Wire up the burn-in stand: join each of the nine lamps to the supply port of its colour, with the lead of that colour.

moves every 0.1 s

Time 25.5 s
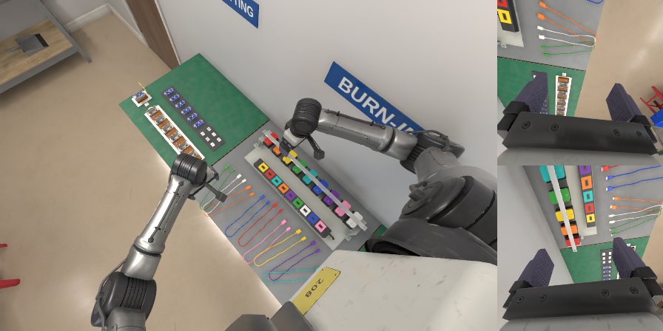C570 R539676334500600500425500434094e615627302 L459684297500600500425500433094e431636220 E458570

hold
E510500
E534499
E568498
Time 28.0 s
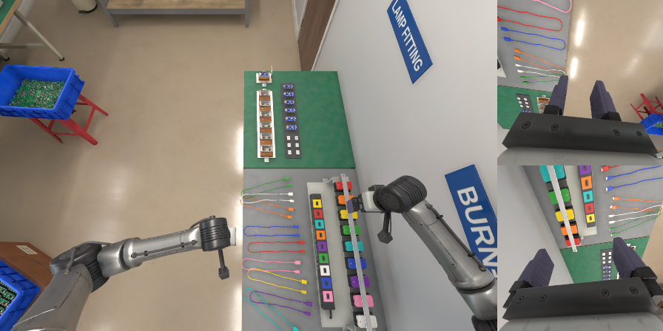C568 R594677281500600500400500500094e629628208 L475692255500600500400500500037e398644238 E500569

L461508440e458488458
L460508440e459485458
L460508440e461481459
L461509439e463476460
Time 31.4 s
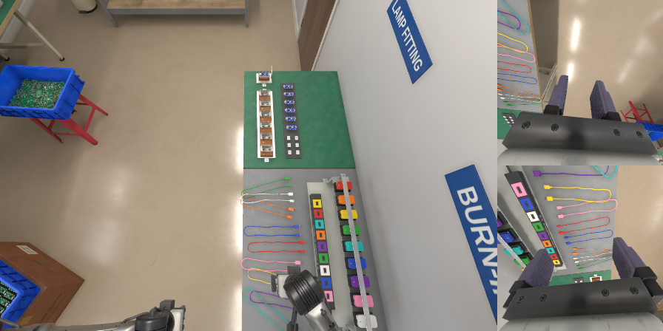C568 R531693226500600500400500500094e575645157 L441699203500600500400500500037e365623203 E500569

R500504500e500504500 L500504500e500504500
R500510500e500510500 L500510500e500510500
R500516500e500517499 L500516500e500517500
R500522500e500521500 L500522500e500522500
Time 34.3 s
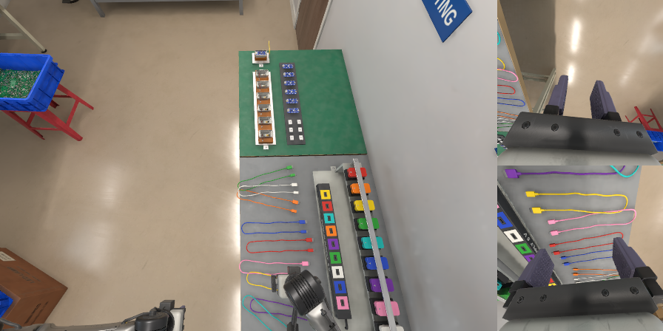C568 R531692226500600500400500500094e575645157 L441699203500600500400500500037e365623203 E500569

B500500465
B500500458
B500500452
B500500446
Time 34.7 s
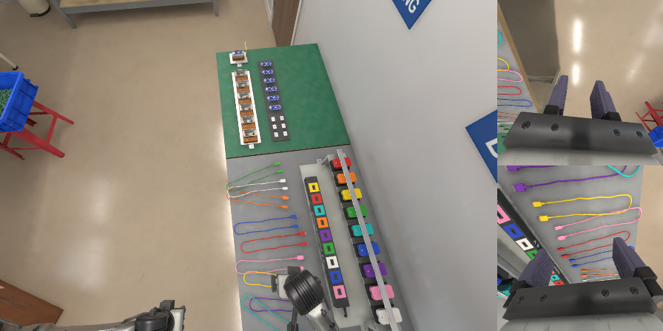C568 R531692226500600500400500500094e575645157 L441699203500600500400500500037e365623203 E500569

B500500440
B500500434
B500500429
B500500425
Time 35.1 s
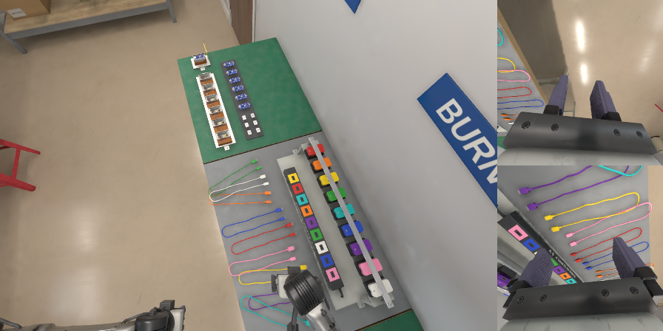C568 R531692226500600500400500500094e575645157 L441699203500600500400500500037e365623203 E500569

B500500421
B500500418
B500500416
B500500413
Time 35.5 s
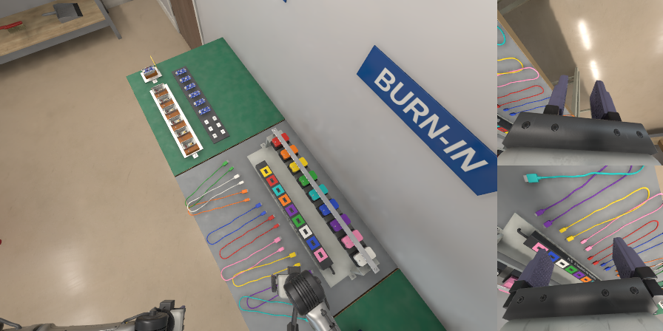C568 R531692226499600500400499500094e575645157 L441699203500600500400500500037e365623203 E500569

B500500412
B500500410
B500500410
B500500410
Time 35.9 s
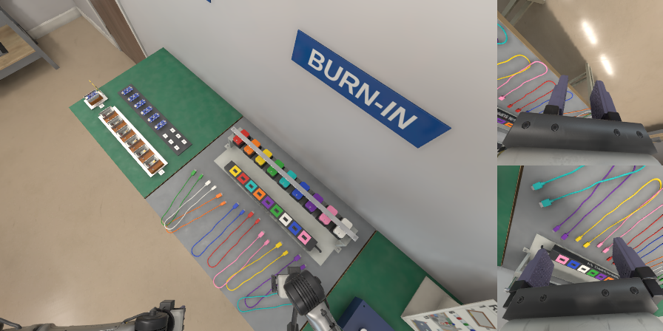C568 R531692226499600500400499500094e575645157 L441699203500600500400500500037e365623203 E500569

B500500412
B500500413
B500500416
B500500418
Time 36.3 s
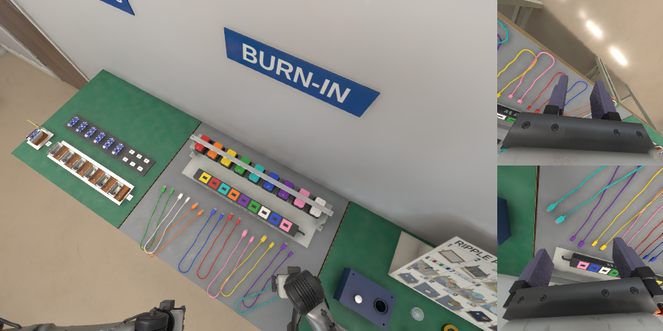C568 R531692226499600500400499500094e575645157 L441699203500600500400500500037e365623203 E500569

B500500422
B500500426
B500500431
B500500435
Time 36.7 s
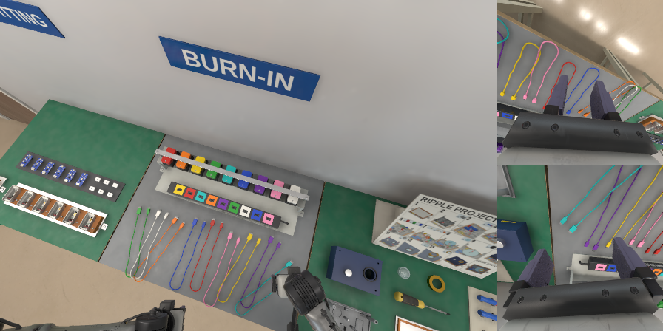C568 R531692226499600500400499500094e575645157 L441699203500600500400500500037e365623203 E500569

B500500441
B500500447
B500500453
B500500459
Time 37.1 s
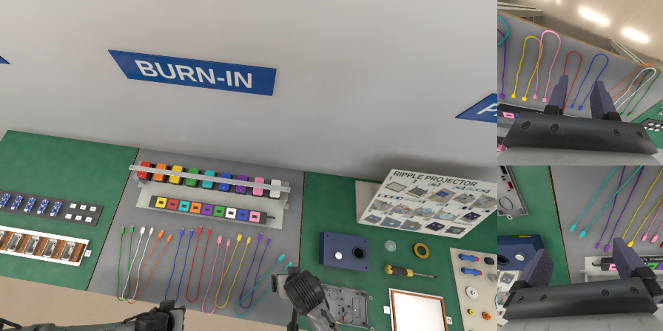C568 R531692226500600500400500500094e575645157 L441699203500600500400500500037e365623203 E500569

B500500466
B500500474
B500500481
B500500488
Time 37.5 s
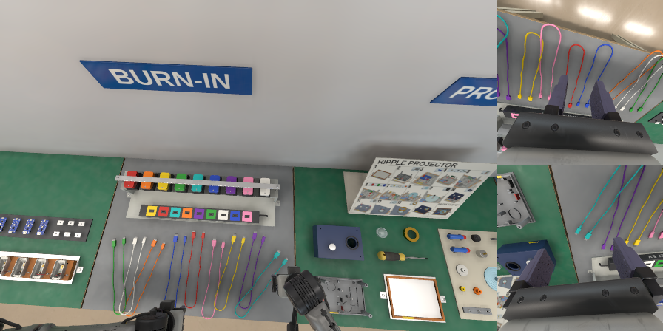C568 R531692226500600500400500500094e575645157 L441699203500600500400500500037e365623203 E500569

hold
hold
R498502501500500500460 L502501502
R490514504500501500460 L510503513501502500500
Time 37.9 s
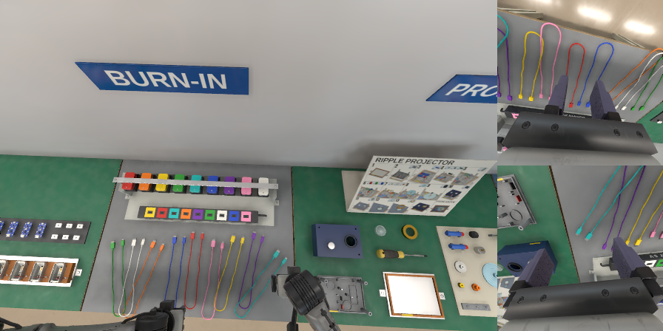C568 R531693226500600500400500500094e575645157 L441699203500600500400500500037e365623203 E500569

R482527507500503500460 L520507526501504500500
R477534510500504500500 L528510538501505500500
R477532510501503500460 L533511544502506500500
R486520506501502500460 L535511547502506500500e530527529
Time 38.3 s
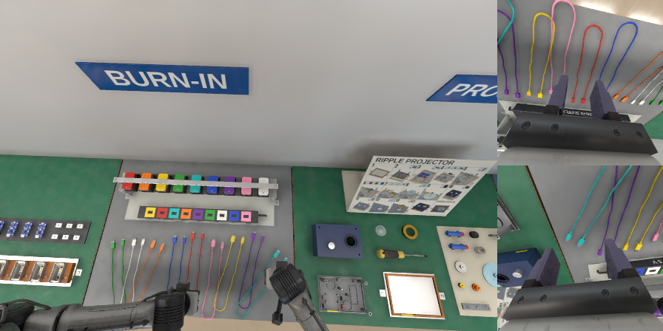C568 R523705229500600500400500504067e567649161 L452702217500600502400500506037e373633210 E500569

R494507502500501500467 L536512546502506500500e532525532
R500500500 L536512547502506499500
L536512546502507499500
L534512546502507500500
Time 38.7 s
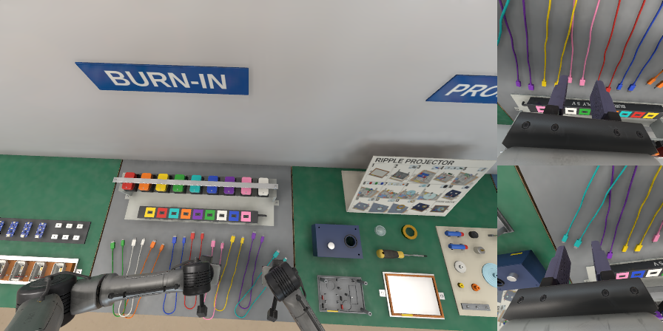C568 R521707230500600500400500505034e565649162 L466707236501600504401500516037e387642223 E500569

L534513545502506500500
L533514543502505500500e534511530
L528517537501505500500
L518524524501504500500
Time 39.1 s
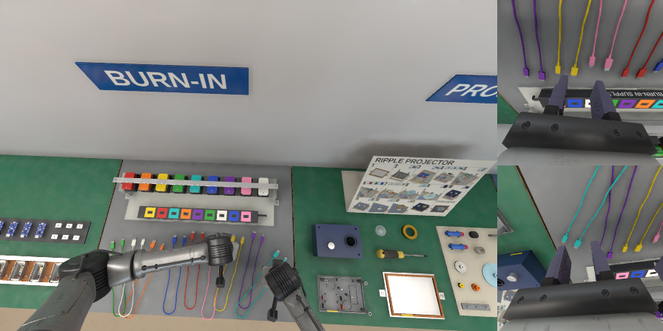C568 R521707230500600500400500505034e565649162 L479713253501600506403500524037e401647235 E500569

L509530511
L502531502
L500527500
L499516500
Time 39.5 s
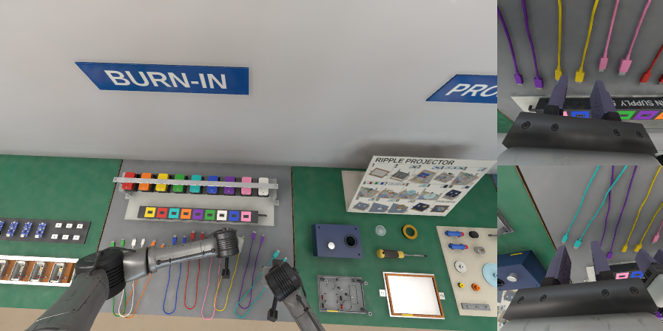C568 R521707230500600500400500505034e565649162 L482725257501600507403500525037e407650235 E500569

L500506499
hold
L500500500
L500501500500500500489
L499507501
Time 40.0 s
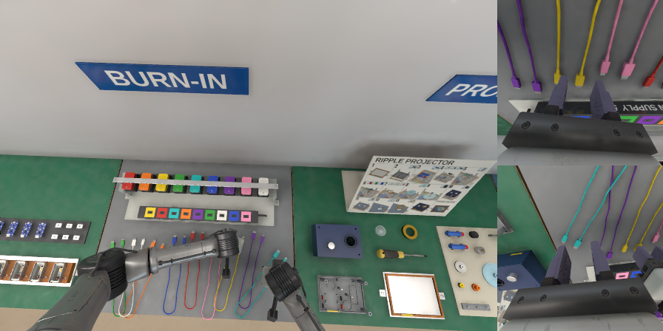C568 R521707230500600500400500505034e565649162 L482727256502600507403500525037e408650234 E500569

L499512501500499500500
L500515501
L500515501
L500513501
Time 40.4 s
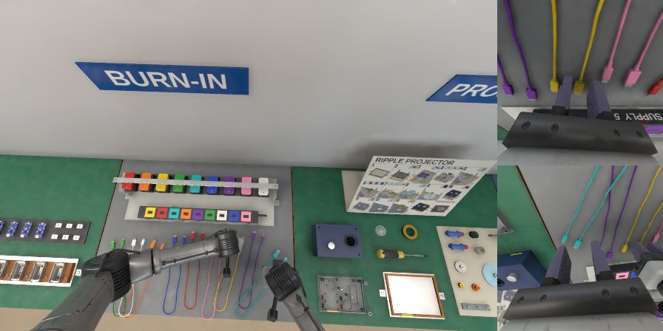C568 R521707230500600500400500505034e565649162 L482733257501600507403500524026e410651233 E500569

L500509500
L500505500
hold
hold
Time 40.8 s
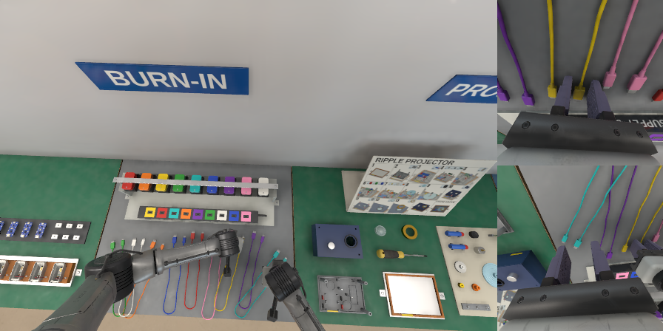C568 R521707230500600500400500505034e565649162 L482735257501600507403500524026e411652233 E500569

L500500500500500499473
Le499498504
L499500500500500500500
hold
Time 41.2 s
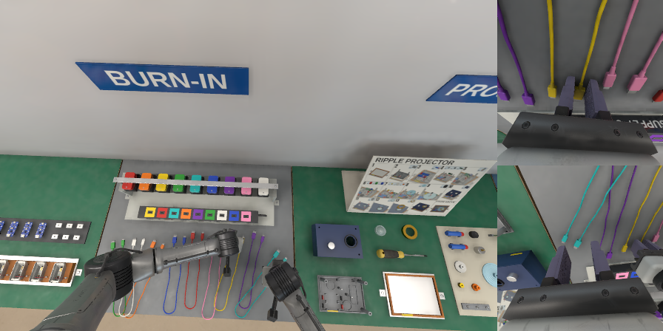C568 R521707230500600500400500505034e565649162 L482735257502600507403500524016e411651234 E500569

hold
hold
hold
hold
L499491496
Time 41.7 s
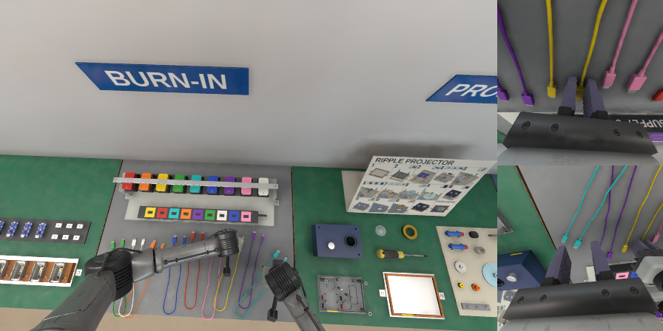C568 R521707230500600500400500505034e565649162 L482735257502600507403500524015e411651234 E500569

L498483494
Re510502506 L498485495
Re518504512
Re521505515 L501499500
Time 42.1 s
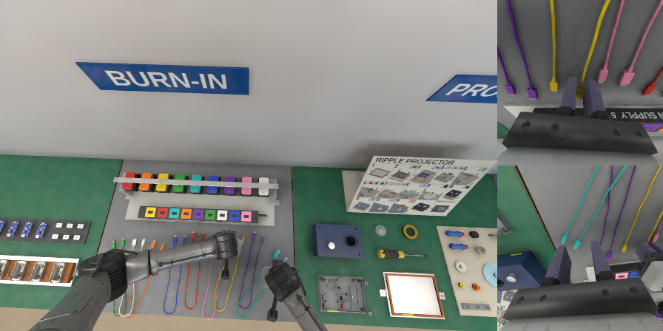C568 R521707230500600500400500505034e569650164 L481730255502600507403500524015e408651233 E500569

R490502504 L500487496
R475504509500501500500e485509516 L496469491
R460506515 L486461487500499500500
R453507520500502500500 L476464485499497500500
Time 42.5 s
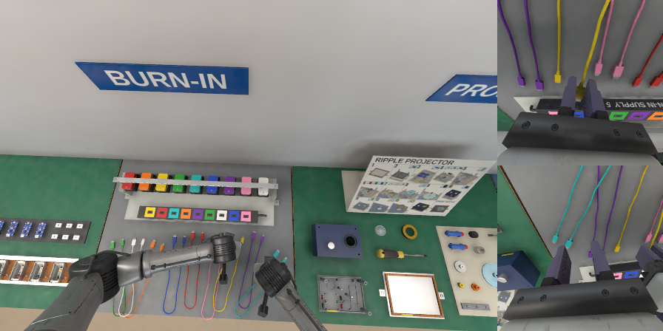C568 R513708233500600500400500506034e565654171 L479720252502600507403500524015e402649232 E500569

R449508521500502500500 L464474482498496500500
R448508520500502500500 L452483480498495501500e455478485
R448508520500502501500 L444489480498494501500e452473483
R449507521500502501500 L443490480497493501500e452469481
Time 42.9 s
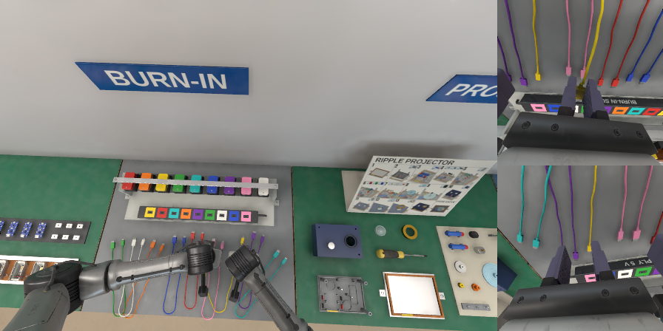C568 R492712242500600500400500509034e546657181 L461712245501600505401500517015e385640226 E500569

R451508520500502500500e468502536 L443491480497493500500e455465480
R454510518500502500500e480504546 L444491480497493500500
R467517514e494504545 L448492482498494500500
R481525508e499503535 L456492484498495501500
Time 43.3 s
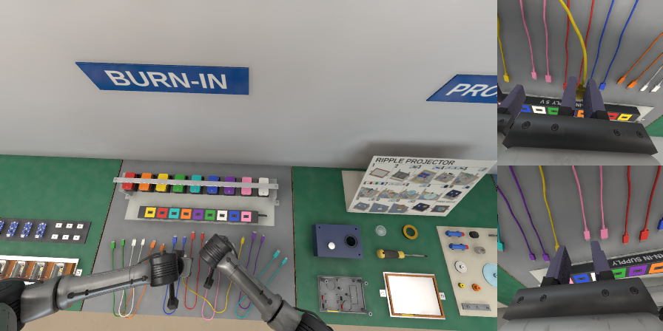C568 R473716249500600500401500511034e536658198 L439708237501600501400501508015e368625218 E500569

R494529502e500501520 L472495489499497501500
R499528500e502501514 L488498495499498500500
R501519500e503501510
L501500501500500500500
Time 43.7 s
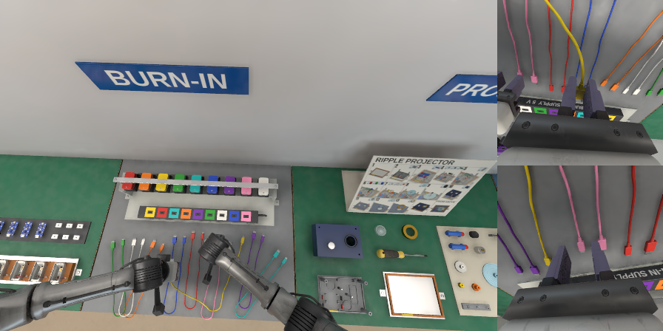C568 R472727250500600500401500511034e536658205 L431707234500600500400500504015e363619216 E500569

hold
hold
R500507500501501500488
R500513500
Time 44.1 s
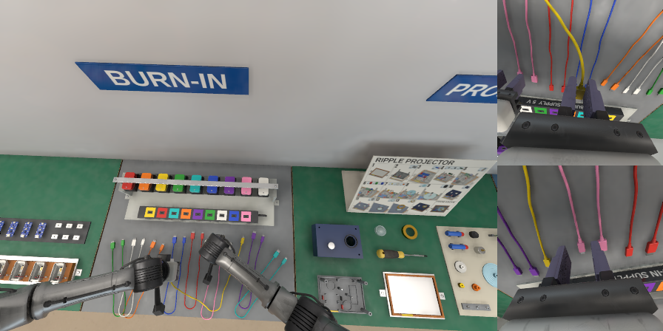C568 R472728250500600500401500511034e536658206 L431707234500600500400500504015e363619216 E500569

R499516500e500500510
R499515501e503500515
R501513501e502500512
R501510500
